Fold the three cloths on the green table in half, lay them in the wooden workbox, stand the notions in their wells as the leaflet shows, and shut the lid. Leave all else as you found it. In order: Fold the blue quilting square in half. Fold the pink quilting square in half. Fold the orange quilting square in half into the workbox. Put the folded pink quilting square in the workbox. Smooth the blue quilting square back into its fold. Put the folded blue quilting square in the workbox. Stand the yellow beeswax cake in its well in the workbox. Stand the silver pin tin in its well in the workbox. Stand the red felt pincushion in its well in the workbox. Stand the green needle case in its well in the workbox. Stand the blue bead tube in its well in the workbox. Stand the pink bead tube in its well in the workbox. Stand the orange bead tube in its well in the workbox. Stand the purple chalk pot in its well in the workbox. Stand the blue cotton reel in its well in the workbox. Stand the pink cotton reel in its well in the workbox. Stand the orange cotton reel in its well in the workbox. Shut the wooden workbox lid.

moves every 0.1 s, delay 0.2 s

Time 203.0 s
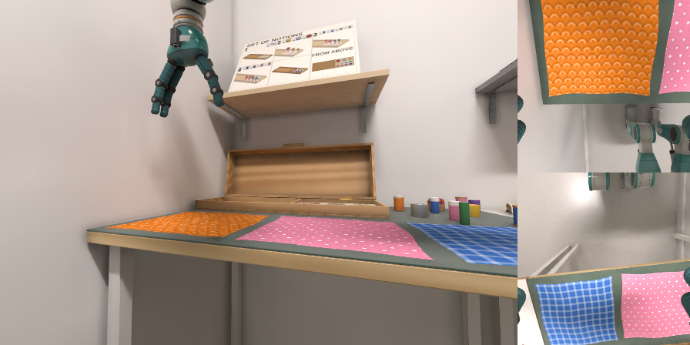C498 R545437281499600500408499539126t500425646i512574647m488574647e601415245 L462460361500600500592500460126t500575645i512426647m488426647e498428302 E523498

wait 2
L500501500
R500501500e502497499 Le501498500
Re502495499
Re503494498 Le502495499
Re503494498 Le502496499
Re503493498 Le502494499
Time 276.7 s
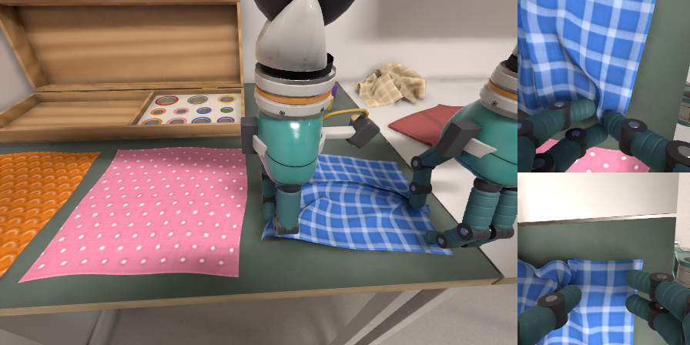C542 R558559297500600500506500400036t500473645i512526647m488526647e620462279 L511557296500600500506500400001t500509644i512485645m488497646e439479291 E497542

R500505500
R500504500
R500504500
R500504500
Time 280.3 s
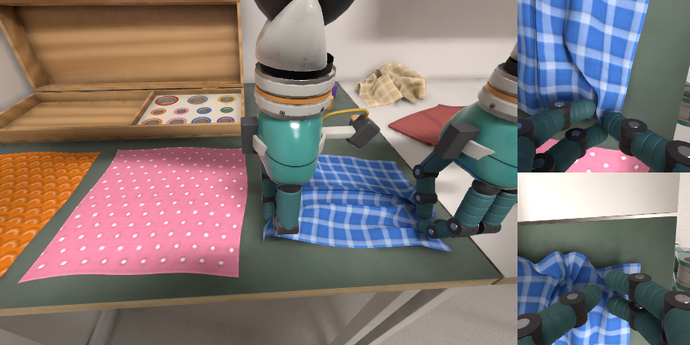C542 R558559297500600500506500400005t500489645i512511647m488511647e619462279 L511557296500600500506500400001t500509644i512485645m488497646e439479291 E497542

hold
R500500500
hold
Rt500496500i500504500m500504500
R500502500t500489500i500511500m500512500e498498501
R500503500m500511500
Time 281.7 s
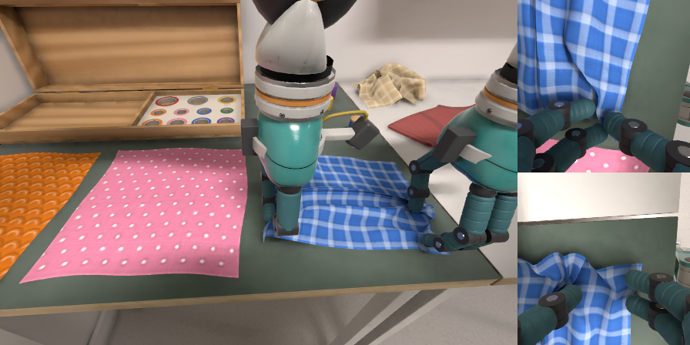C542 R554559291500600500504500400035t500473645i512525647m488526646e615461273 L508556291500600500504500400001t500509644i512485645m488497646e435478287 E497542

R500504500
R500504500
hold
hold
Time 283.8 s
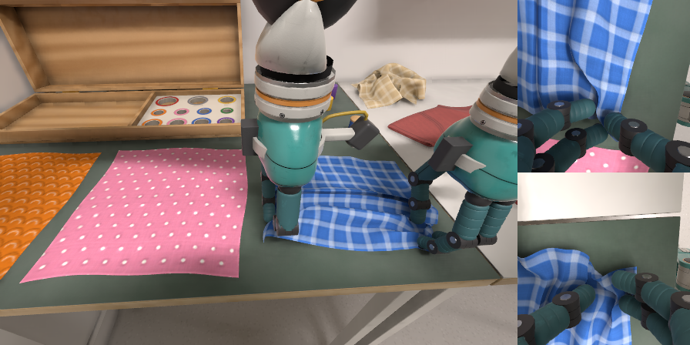C542 R554561290500600499504499400016t500484645i512515647m488519647e615462273 L508556291500600500504500400001t500509644i512485645m488497646e435478287 E497542

hold
Rt500504500i500495500m500496500
Rm500495500
Rt500505500i500495500m500495500
Rt500505500i500494500m500495500
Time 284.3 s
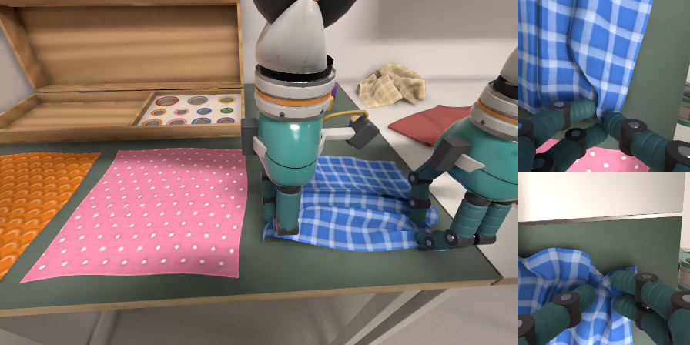C542 R554561291500600500504500400012t500485645i512514647m488514647e615462273 L508556291500600500504500400001t500509644i512485645m488497646e435478287 E497542

Rt500505500i500494500m500494500
Rt500505500i500494500m500494500
Rt500506500i500494500m500493499
Rt500505500i500494500m500493499
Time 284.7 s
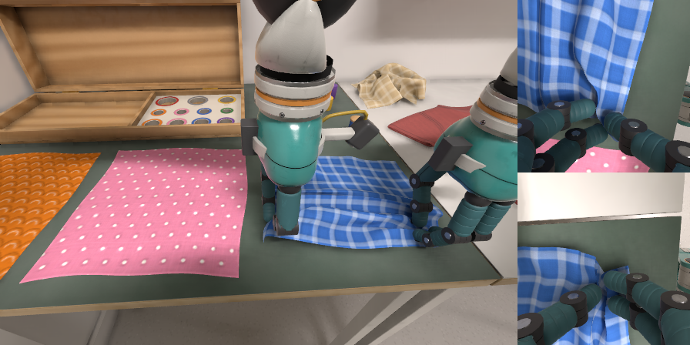C542 R554561291500600500504500400002t500490646i512507647m488510647e615462273 L508556291500600500504500400001t500509644i512485645m488497646e435478287 E497542

Rt500506499m500493499
Rt500505497i500494497m500495498
Rt500509496i500491496m500493497
Rt500509496i500491496
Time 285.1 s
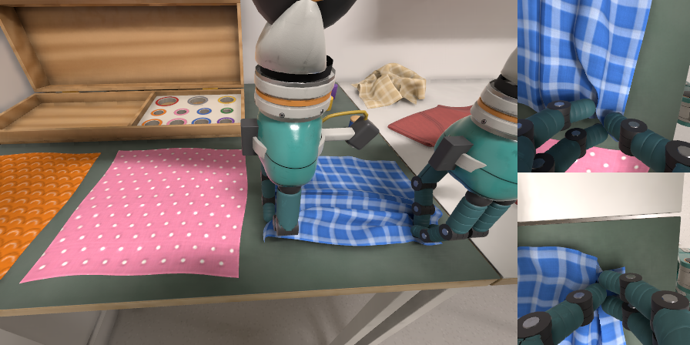C542 R554561291500600500504500400000t500494647i512504649m488504647e615462273 L508556291500600500504500400001t500509644i512485645m488497646e435478287 E497542

hold
hold
hold
hold
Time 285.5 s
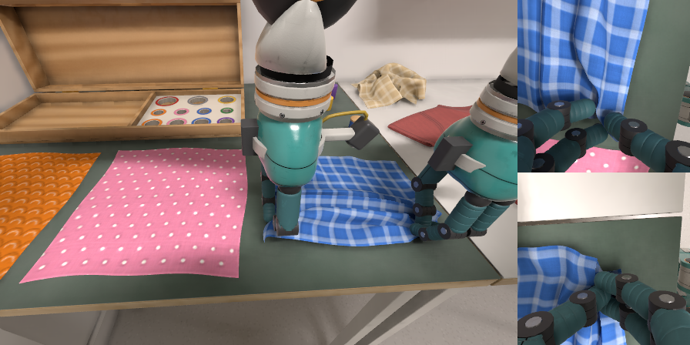C542 R554561291500600500504500400000t500497645i512501647m488503647e615462273 L508556291500600500504500400001t500509644i512485645m488497646e435478287 E497542

R500497500
R500494500
R500492501
R500491501
R500491500
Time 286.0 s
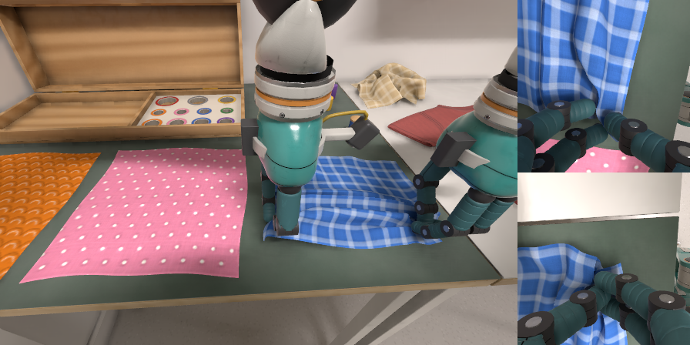C542 R554560291500600500504500400000t500497645i512501647m488503647e615461273 L508556291500600500504500400001t500509644i512485645m488497646e435478287 E497542

R500493500
R500496500
hold
hold
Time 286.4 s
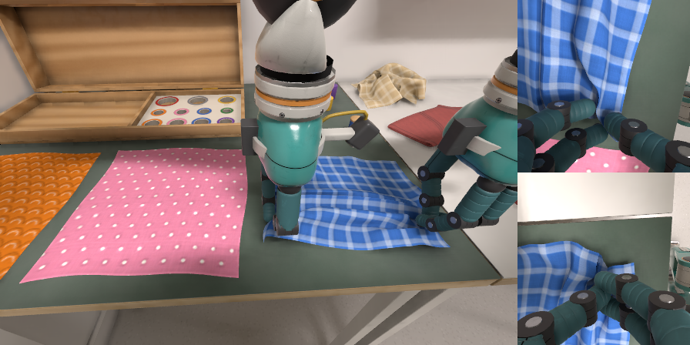C542 R554556291500600500504500400000t500497645i512501647m488503647e616459272 L508556291500600500504500400001t500509644i512485645m488497646e435478287 E497542

hold
Rt500498500i500503500m500501500
Rt500497500i500504500m500502500
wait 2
Rt500500499i500501500m500499500
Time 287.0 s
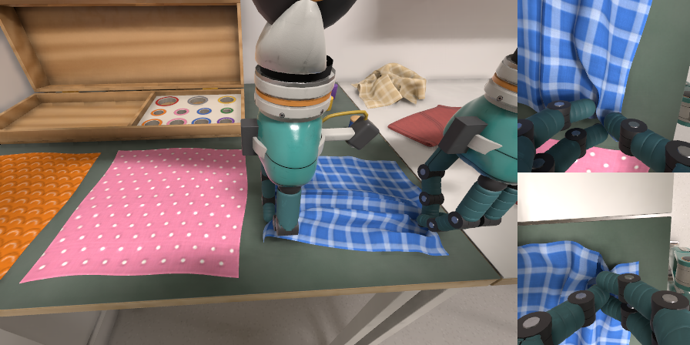C542 R554556291500600500504500400000t500496645i512503646m488504647e616459272 L508556291500600500504500400001t500509644i512485645m488497646e435478287 E497542

Rm500498500
Rm500498499
Rt500501500
hold
Ri500500499
R500500499t500499500i500502500m500500499
R500501497t500494500i500507500m500505500 L500501500
R500502495t500489501i500511501m500509500 L499502499
R499503495t500490501i500510501m500509501 L499503498
R499504495
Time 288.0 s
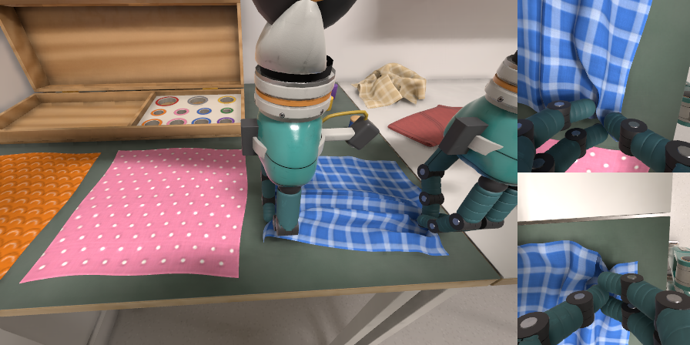C542 R554556290500600500504500400000t500495644i512505646m488504646e616459272 L508556291500600500504500400001t500509644i512485645m488497646e435478287 E497542

R499505495 L499502499
R500505496 L499503498
R500505498i500499500 L499503498
R500506499t500501500 L500503499
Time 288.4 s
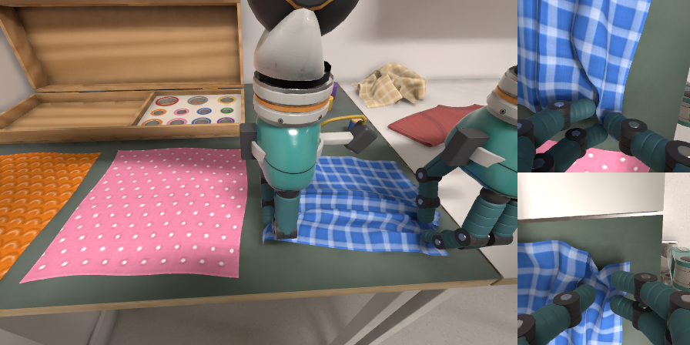C542 R554558288500600500504500400012t500485645i512514647m488513647e616461272 L507557290500600500504500400001t500509644i512485645m488497646e435478287 E497542

R501506499 L500503499
R501506499 L499502499
R500505500 L499501499
R500504500
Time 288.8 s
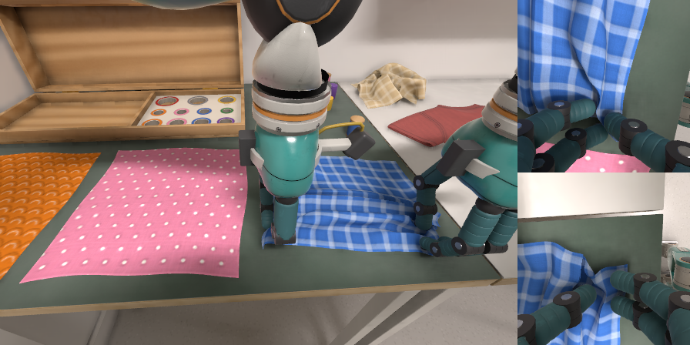C542 R554560287500600500504500400011t500485645i512513647m488513647e616462272 L507559290500600500504500400001t500509644i512485645m488497646e435479287 E497542

hold
hold
R500501499 L500501499
R501501498 L500501497
R501501496 L500501495
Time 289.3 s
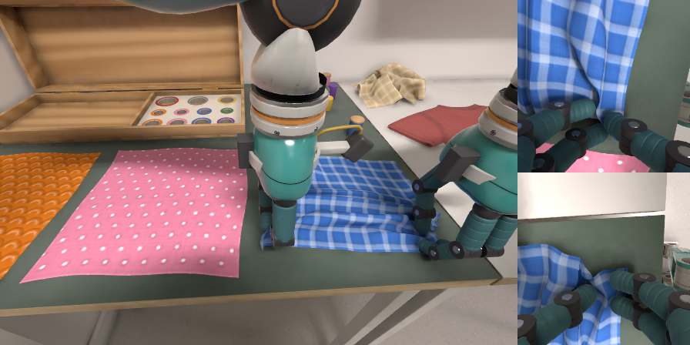C542 R554562287500600500504500400010t500486645i512513647m488513646e615463272 L507559289500600500504500400001t500509644i512485645m488497646e435480287 E497542

R501501495i500501500 L500501495
R502501494i500502500m500503501 L500501494
R503501493 L500501493
R503501492 L500501493
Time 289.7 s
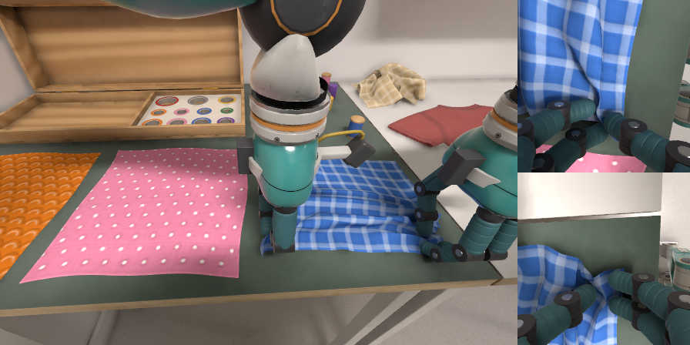C542 R554561286500600500504500400009t500486645i512512646m488511646e616463272 L507560288500600500504500400001t500509644i512485645m488497646e435480287 E497542

R502501493m500504501 L501501494
R502501494i500500501 L501501494
R502501494 L500501494
R502501494m500504501 L500501495
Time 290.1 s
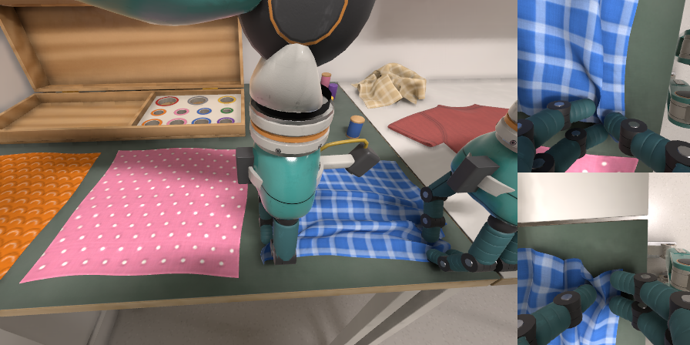C542 R555561284500600500504500400011t500485645i512513646m488512646e617463271 L507560285500600500504500400001t500509644i512485645m488497646e435481286 E497542

R502501495i500501500 L500501496
L500501498
Ri500502500
Rt500501501m500503502
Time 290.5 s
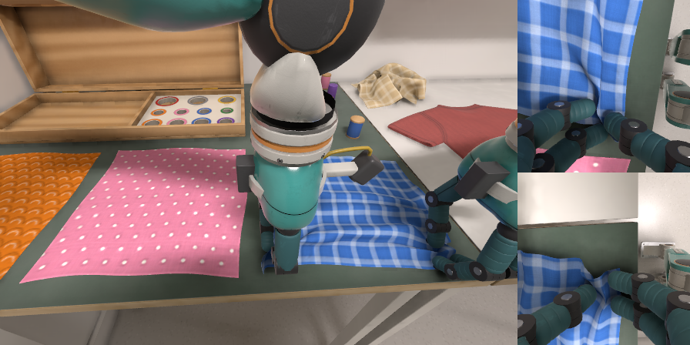C542 R556561282500600500504500400010t500485645i512512646m488513646e618463270 L507560283500600500504500400001t500509644i512485645m488497646e435481286 E497542

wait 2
R501497498 Lt500499499m500500499
R501492498 Lt500505501i500499501m500492500
R500486500t500500499m500501500 Lt500509501i500498501m500487500
R499484501m500498499 L500499500i500498501m500488501
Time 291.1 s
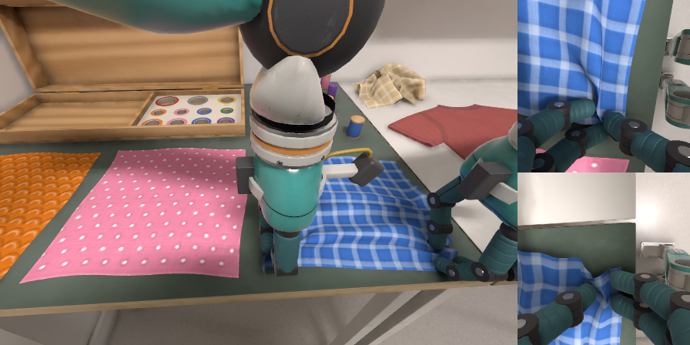C542 R556561281500600500504500400011t500486646i512513646m488514648e618463270 L507561283500600500504500400001t500509644i512485645m488496646e435481286 E497542

R499484502 L500494500m500492501
R500485503 L500488500
R500489508e499489501 L500484500
R500493514 L500483502
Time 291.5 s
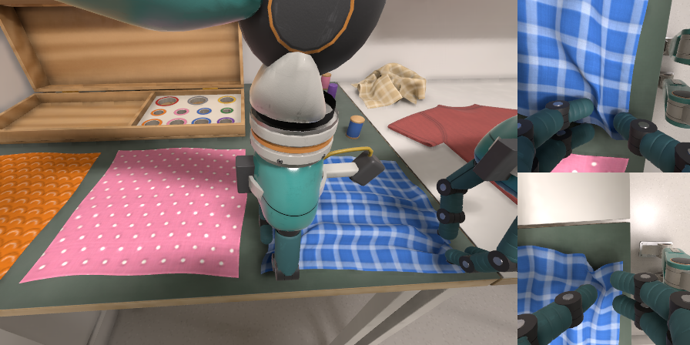C542 R556555281500600500504500400011t500486645i512514646m488514647e619459268 L507560283500600500504500400016t500517645i512483646m488484646e435481286 E497542

R500497520 L500486507
R500499523 L501489513
R500500525 L501494520
R500500526 L501498524e503494501
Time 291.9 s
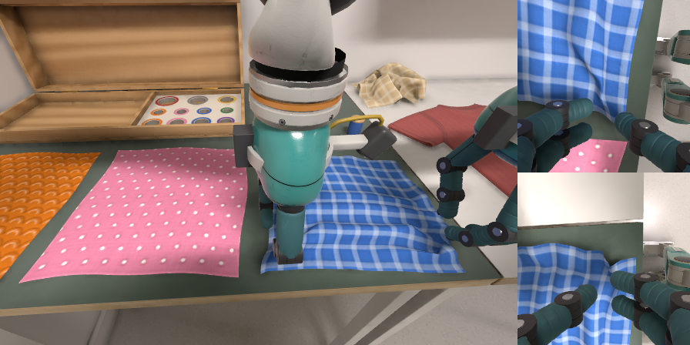C542 R560553293500600500506500400011t500486645i512514646m488514647e622457276 L511554289500600500506500400018t500518645i512483646m488483647e438478291 E497542

R500500526 L502501526e504496501
R500500525 L502500527e505498501
R501500524 L502501528e505500501
R501500524 L502500529e506499501
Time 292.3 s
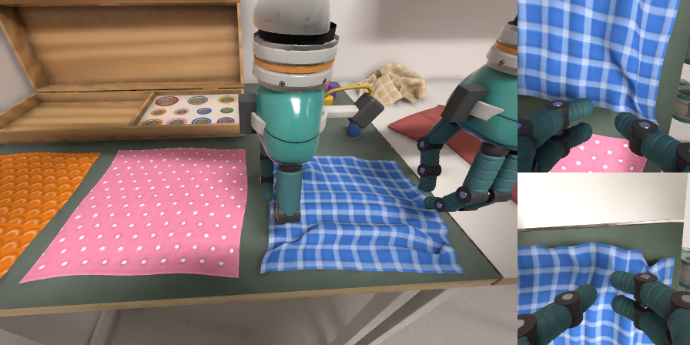C542 R559553304500600500506500400011t500486645i512514646m488514647e619457279 L511553298500600500506500400018t500518645i512483646m488483647e439476292 E497542

R500500523 L502500529
R500500521 L501499527
R500500520 L501500525
R500500519 L501500524
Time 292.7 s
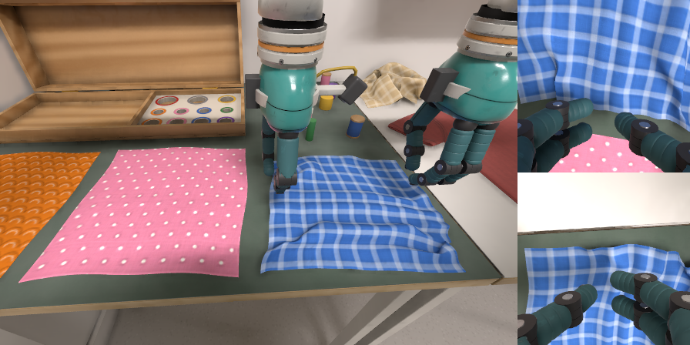C542 R560552314500600500506500400011t500486645i512514646m488514647e616458281 L512553311500600499506500400018t500518645i512483646m488483647e442476292 E497542

R500500517 L502500522
R500500516 L501500520
R501500514 L501500517
R500500511 L501500514
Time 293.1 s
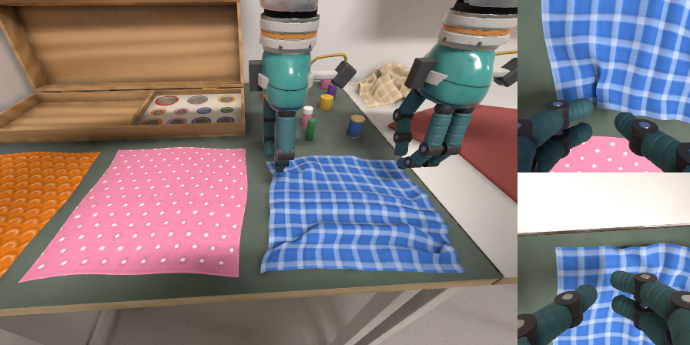C542 R559552322500600500506500400011t500486645i512514646m488514647e614459284 L513553321500600499506499400018t500518645i512483646m488483647e446477292 E497542

R500500507 L500500508
hold
hold
hold
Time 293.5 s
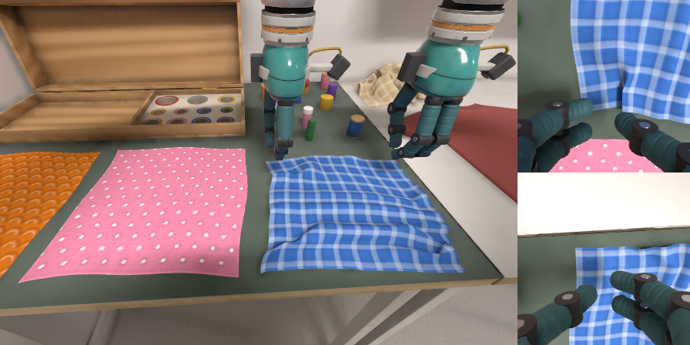C542 R559552327500600500506500400011t500486645i512514646m488514647e612460285 L513553327500600500506500400018t500518645i512483646m488483647e449477292 E497542

R501503500 L500503501t500499500i500501500m500502500
R501507501 L500507501t500491497i500507498m500507498
R501510502e496502502 L500509502t500498500i500502500m500502500
R501510503 L500510502t500491497i500507498m500508498
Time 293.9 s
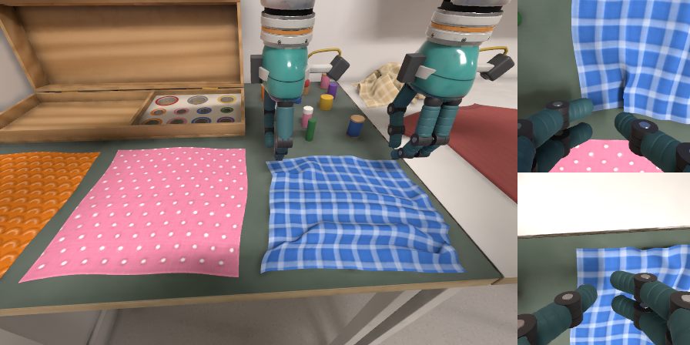C542 R560553327500600500506500400011t500486645i512514646m488514647e612460285 L513553327500600500506500400016t500517645i512484646m488484647e449477292 E497542

R501510503 L500510503t500502502i500500501m500500501
R503513502 L500513502t500497499i500503499m500504499
R502512503 L500511502t500504502i500498501m500497501
R502511502 L500510502
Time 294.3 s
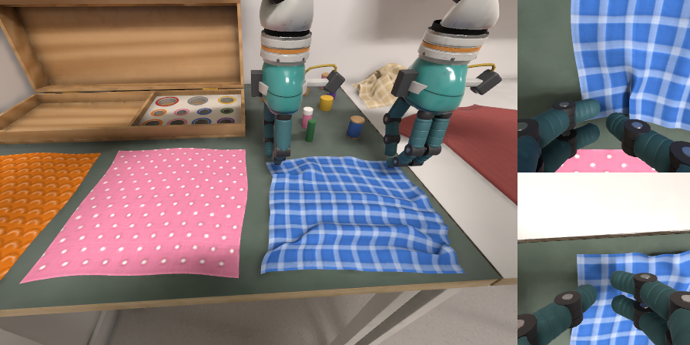C542 R557557322500600500504500400011t500486645i512514646m488514647e606461280 L510557323500600500504500400006t500512644i512488646m488489646e447479287 E497542

R501509501 L500509502
R501507502 L500508502
hold
R500502500
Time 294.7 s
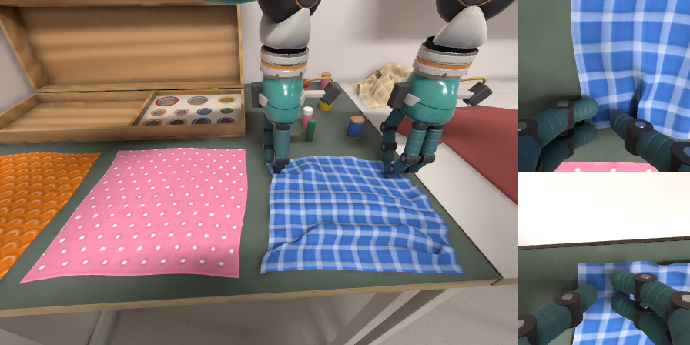C542 R558561323500600500504500400011t500486645i512514646m488514647e606464280 L510561324500600500504500400010t500514645i512487646m488487646e448481286 E497542

hold
hold
R500501503 L500502503
R500501505 L499502505
R500501507 L499502507
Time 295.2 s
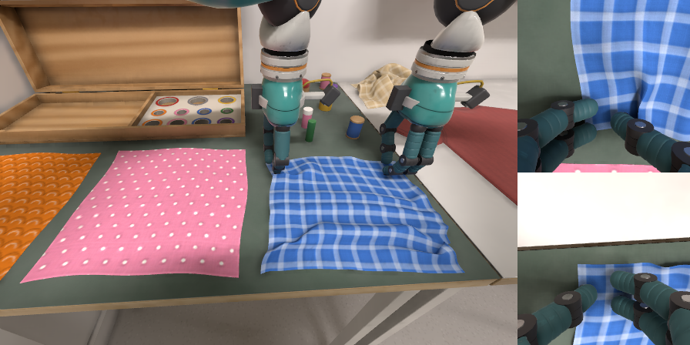C542 R558562323500600500504500400011t500486645i512514646m488513647e605465280 L510561324500600500504500400011t500514645i512487646m488487646e449482286 E497542

R500501509500500500500m500497499 L499503509t500498500
R501502510 L498503511t500496499i500501500m500501500
R501501511m500496499 L497503512t500491497i500503499m500504499
R501501512 L497503513t500488496i500505498m500506498
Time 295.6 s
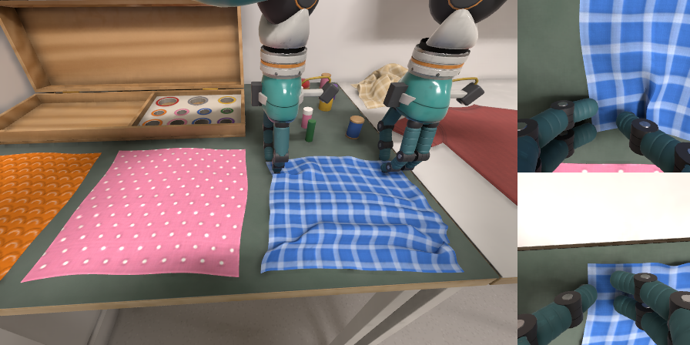C542 R558562326500600500504500400011t500486645i512514646m488515647e604465281 L510561327500600499504499400016t500520647i512487646m488487646e450482286 E497542

R500501511 L497503513
R500501511m500495499 L498502511
R500501511 L498501510t500498499i500500501m500500501
R500501510 L498500510t500501501m500499501
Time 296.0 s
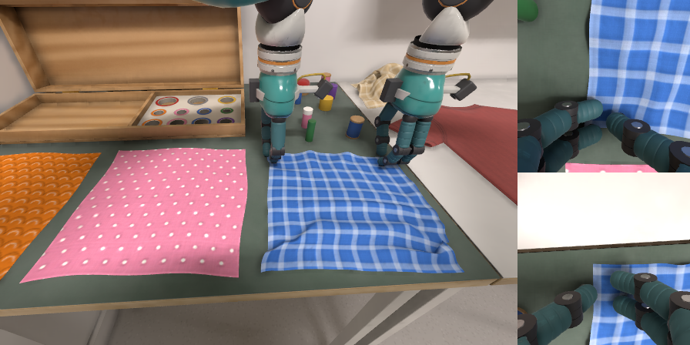C542 R558562330500600500504500400011t500486645i512514646m488515647e602466282 L509562331500600499504499400002t500510644i512491644m488492645e453482285 E497542

R500501509 L498500510t500502501i500498501m500498501
R500500508 L499501508i500498501
R500500506 L500501506t500501501
Rm500499500 Li500499501
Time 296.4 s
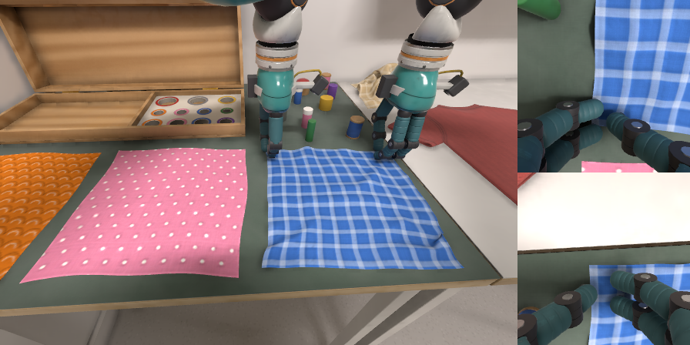C542 R558562334500600500504500400010t500486645i512514646m488512646e600468283 L508561335500600500504500400004t500512644i512491645m488491645e456483285 E497542

Rm500502500 Lm500499501
Lt500498500
Li500499500
Lm500499500
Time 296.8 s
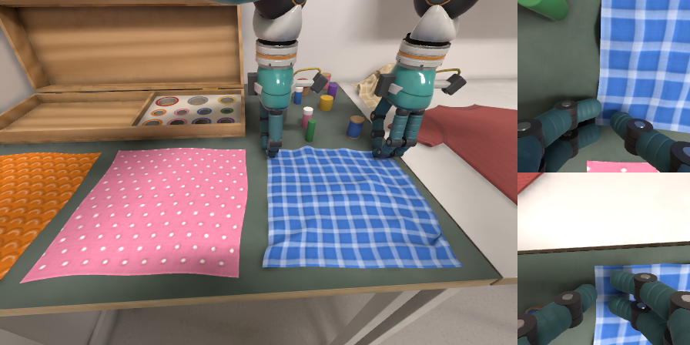C542 R558562335500600500504500400010t500486645i512514646m488511646e599468284 L508561336500600500504500400007t500514645i512490646m488490646e458483285 E497542

L500502501
R500498501 L500500501
R500495500 L500497500t500500499i500498500m500497500
R500492499 L500493499
R500490498 L500490499t500501500e494491504
R500491498e502491500 L501491498
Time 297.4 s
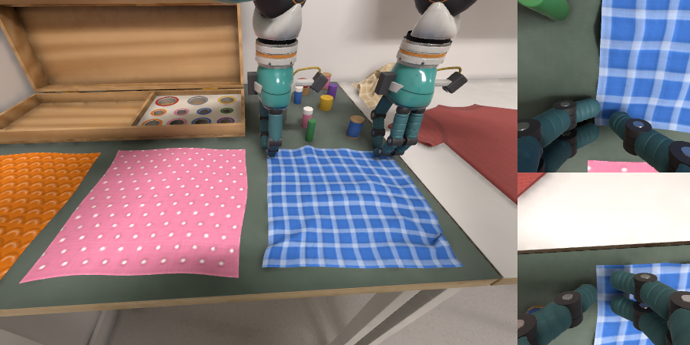C542 R558561335500600500504500400010t500486645i512514646m488513646e600467284 L508561336500600500504500400008t500513645i512488646m488489646e457482285 E497542

R500493498 L501493497
R500495499
L500498499
hold
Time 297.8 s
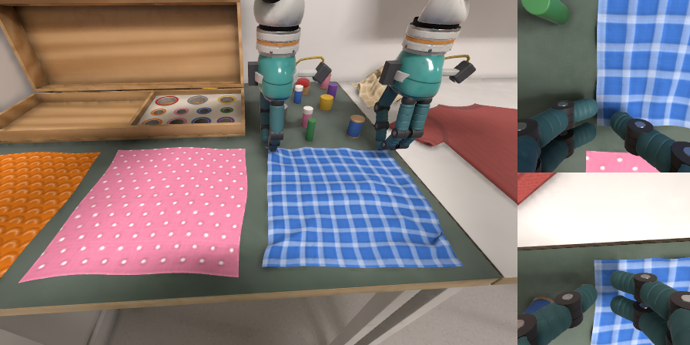C542 R561558340500600500506500400010t500486645i512514646m488513646e605465290 L512558340500600500506500400010t500514645i512487646m488487646e458480290 E497542

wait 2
L500501500
R500500499t500495500i500504500m500505500 Lt500505500i500495500m500496500
R500498496t500487500i500513500m500513500 L501499497t500513500i500487500m500487500
R499496493t500479500i500520500m500521500 L502497493t500521500i500479500m500480500
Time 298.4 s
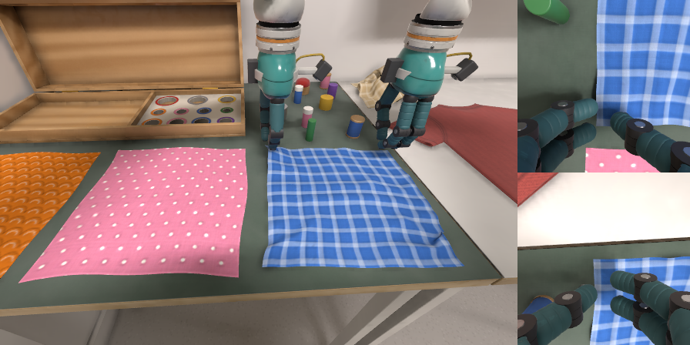C542 R561558340500600500506500400011t500486645i512514646m488513646e605465290 L512558340500600500506500400011t500514645i512487646m488486646e458480290 E497542

R498497490t500475500i500525500m500526500 L502497490t500525500i500474500m500475500
R498499487t500481500i500520500m500520500 L502498488t500519500i500480500m500480500
R499500486 L503500486
R499500485 L504500485
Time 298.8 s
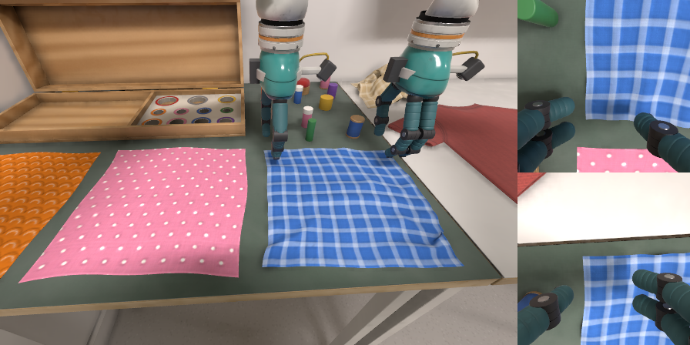C542 R560556336500600500506500400057t500462646i512535647m488536647e606464289 L512557336500600500506500400056t500538646i512464647m488465647e456480291 E497542

R498500484 L503500485
R499500485 L503500485
R498500484 L504501484
R498501483 L504500484
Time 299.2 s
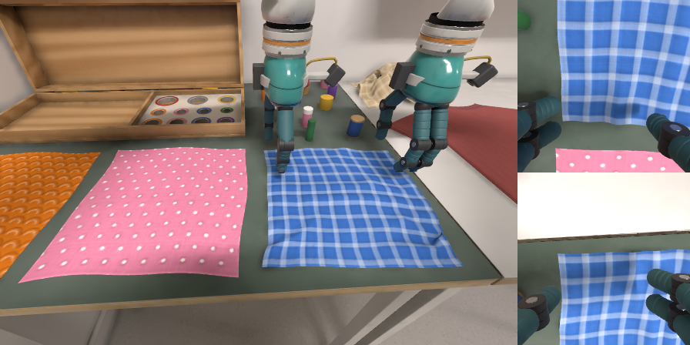C542 R560556330500600500506500400071t500455646i512544647m488543646e609463287 L514556330500600500506500400071t500545646i512457646m488456647e452479291 E497542

R498500484 L504500484
R498500484 L504500485e496497501
R498500484 L503500486e497497501
R499501485 L503500486e497498500
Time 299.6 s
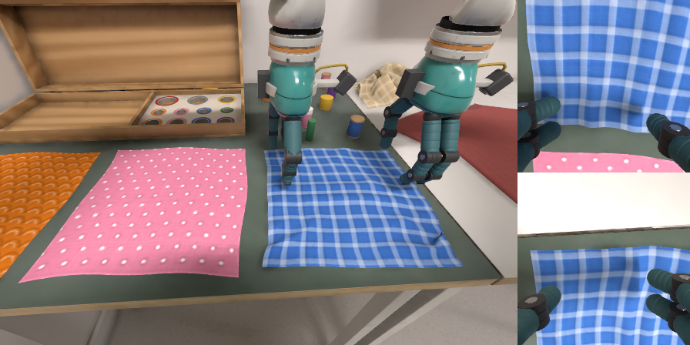C542 R559556323500600500506500400071t500455646i512544647m488543646e612462285 L515557323500600500506500400071t500545646i512456646m488456647e450479291 E497542

R499500486 L503500486
R498501486 L503501486
R498503488e501498499 L503502488
R499505491 L503504491
